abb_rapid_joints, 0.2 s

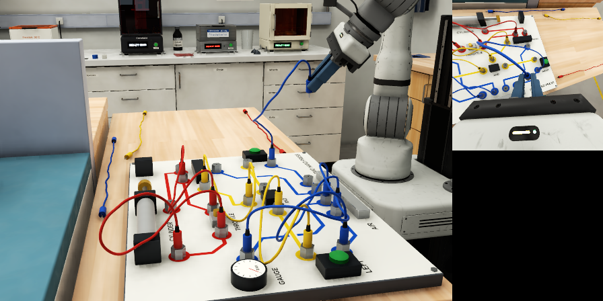R joints -58 -10 121 -41 75 79, 351 197 244, 52 -36 -78, -22 -93 28, 12. Torso joints 393. Base. Camera 701 1074 402, -18 -93 -31, -98 19 0
MoveAbsJ [-57.6,-9.9,120.8,-40.7,75.1,78.9], vmax, fine, tool0;
g_MoveTo 12.5;
Set_torso [393.2];
Set_base [0.0,0.0,0.0];

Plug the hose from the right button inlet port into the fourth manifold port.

MoveAbsJ [-59.7,-7.4,126.8,-42.4,68.8,97.5], vmax, fine, tool0;
g_MoveTo 0.4;
Set_base [0.1,0.0,0.0];
